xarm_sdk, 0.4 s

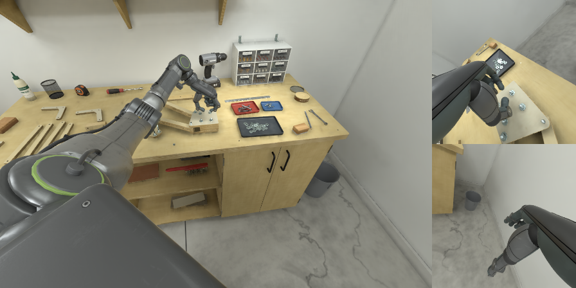R 688 -495 974, 0 0 -100, 100 0 0, 114, tips 18 -13 147, 25 124 148, 5 125 149, -15 125 145, -33 123 122. L 730 548 1004, 0 0 -100, -54 84 0, 10, tips 21 -36 128, 21 -76 130, 7 -51 89, -11 -48 79, -25 -47 71. Camera 124 49 1545, 58 42 -70, 59 -81 0
right.set_servo_cartesian([688.1, -494.8, 973.9, -179.8, 0.1, 90.0])
right.set_gripper_position(850)
right.move_thumb(17.7, -12.6, 147.0)
right.move_index(25.1, 124.1, 148.4)
right.move_middle(4.7, 124.6, 149.1)
right.move_ring(-14.9, 125.1, 144.7)
right.move_little(-33.4, 122.9, 122.4)
left.set_servo_cartesian([730.0, 547.6, 1003.7, 179.8, 0.0, -147.3])
left.set_gripper_position(73)
left.move_thumb(20.6, -36.1, 127.9)
left.move_index(21.2, -76.1, 129.7)
left.move_middle(7.4, -51.4, 88.6)
left.move_ring(-11.5, -47.7, 79.0)
left.move_little(-25.5, -46.7, 70.9)

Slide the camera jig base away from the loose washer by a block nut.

right.set_servo_cartesian([687.9, -495.2, 974.0, -179.9, 0.0, 90.0])
left.set_servo_cartesian([738.5, 528.8, 995.9, 179.8, -0.1, -156.1])
left.set_gripper_position(75)
left.move_thumb(20.7, -35.8, 128.0)
left.move_index(21.1, -76.1, 129.7)
left.move_middle(7.3, -51.5, 88.8)
left.move_ring(-11.5, -47.7, 79.1)
left.move_little(-25.2, -46.8, 70.9)
